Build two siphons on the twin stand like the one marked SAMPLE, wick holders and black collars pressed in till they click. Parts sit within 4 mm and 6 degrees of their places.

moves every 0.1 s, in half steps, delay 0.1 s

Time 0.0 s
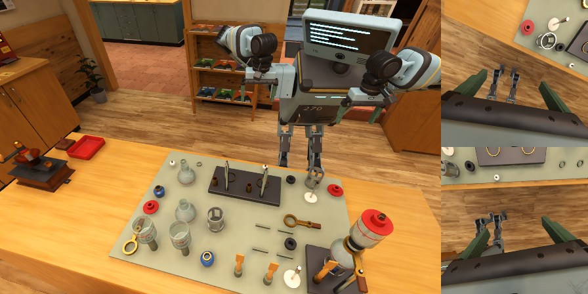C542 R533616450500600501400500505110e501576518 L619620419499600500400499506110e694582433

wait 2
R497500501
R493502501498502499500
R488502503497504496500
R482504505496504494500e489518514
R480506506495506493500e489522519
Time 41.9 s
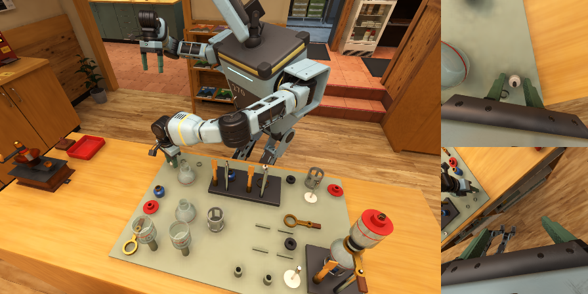C542 R413607506494595470420514558110e424605581 L437681424499600501429499570039e507608393

hold
L500490500
L503472499
L516454494
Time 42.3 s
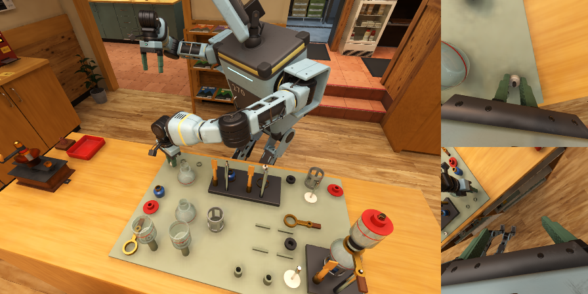C542 R413607506495595470420514558110e424605581 L437681424500600501429499570022e507607393

L540444486500504500500
L564440478500506500500
L579444474500508500500
L589450472500510500500
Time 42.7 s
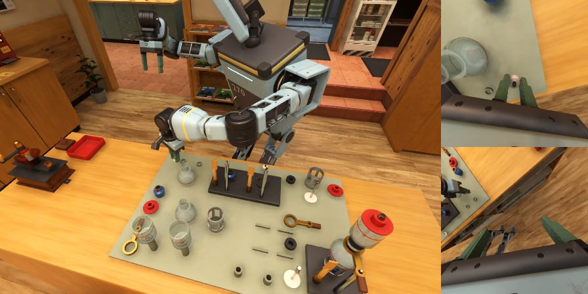C542 R413607506495595470420514558110e424605581 L445670421499600501431499572022e513600385

L593454469501510498500e579464443
L593456467501510498500e580468450
L595456468501510498500e584470454
L594458470501510498500
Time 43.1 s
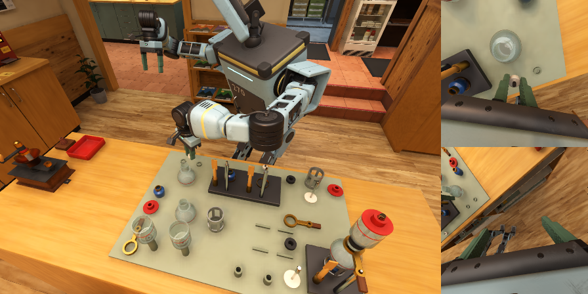C542 R413607506495595470420514558110e424605581 L464659414498600501436498577022e530593372

L594458470499510497500
L595460468499510497500
L598466467501512498500
L593488469500512500500
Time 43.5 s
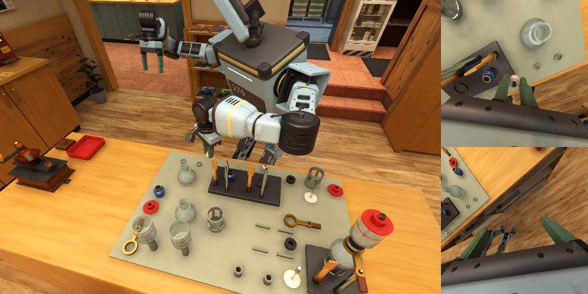C542 R413607506495595470420514558110e424605581 L484650407499600500442499581022e549588364

L584524469500510500500
L562550477501506498500e566522492
L535560488501504498500
L512554497
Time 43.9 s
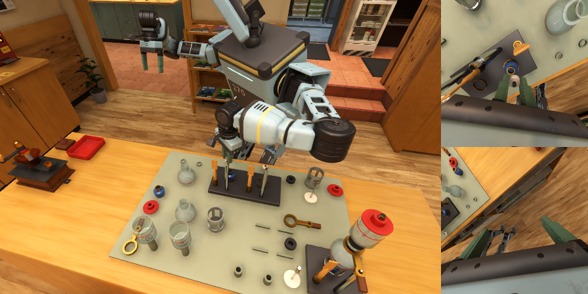C542 R413607506495595470420514558110e424605581 L502653401498600501448499585022e568591360

L503546499
L498528499
hold
hold
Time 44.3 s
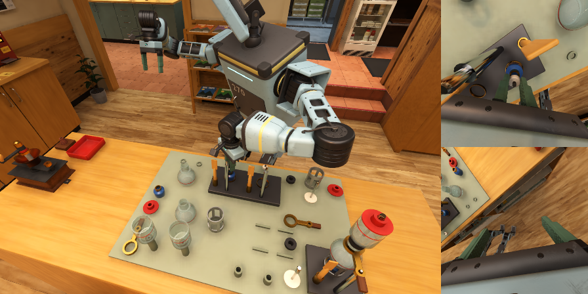C542 R413607506495595470420514558110e424605581 L503663400499600501449499586022e569596360

hold
L500506500
L500512500
L500514500
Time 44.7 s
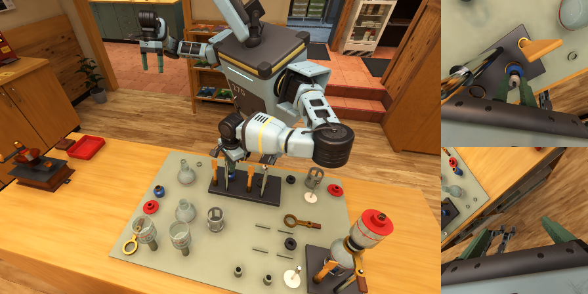C542 R413607506494595470420514558110e424605581 L503663400499600501449499586022e569596360

L500514500
L498514499
L500514500
L500516500
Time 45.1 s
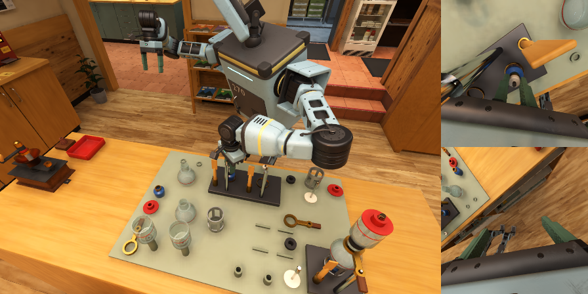C542 R413607506494595470420514558110e424605581 L503666400499600501449499586022e569597360

L500518500
L500520500501500498500
L500520500
hold
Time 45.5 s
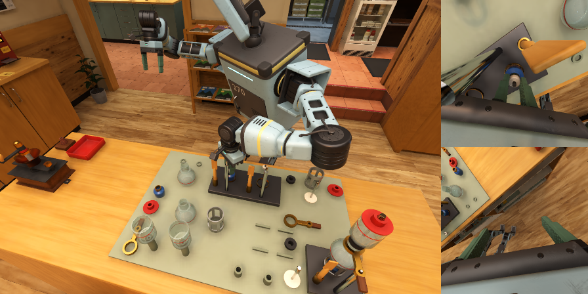C542 R413607506494595470420514558110e424605581 L503667400499600500449499586022e568598360

hold
L501514498
L503506499
L502500501
L500494500
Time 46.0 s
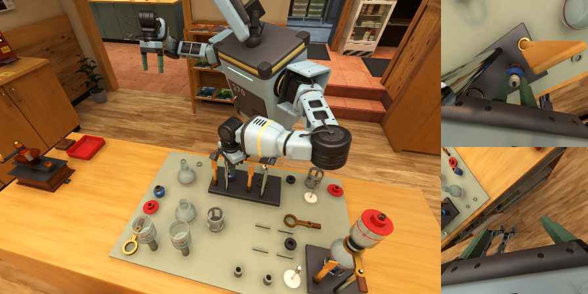C542 R413607506495595470420514558110e424605582 L503667400499600501449499586022e569598360

L500492500
L500494500
hold
hold
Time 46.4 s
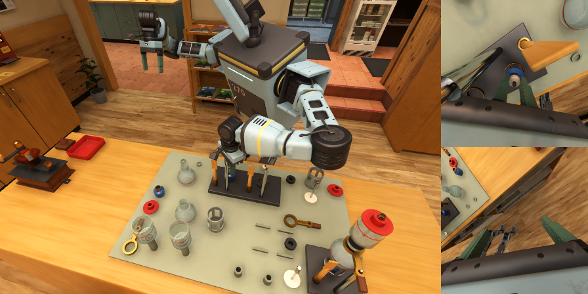C542 R413607506494595470420514558110e424605581 L503666400499600501449499586022e568598360

L500504500
L500506500
hold
L500502500500500500516
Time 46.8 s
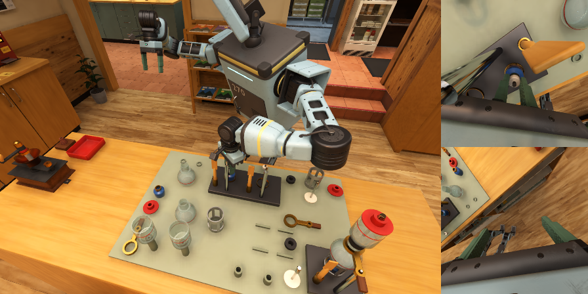C542 R413607506494595470420514558110e424605581 L503667400499600501449499586022e568598360

hold
hold
hold
L500496500
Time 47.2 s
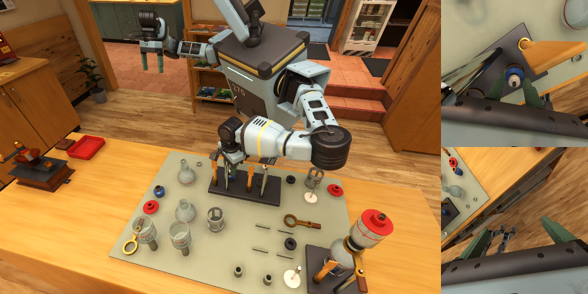C542 R413607506494595470420514558110e424605581 L503667400499600501449499586038e568598360

L500478500
L500458500e501474503
L500438500500498500500
L500424500500496500500
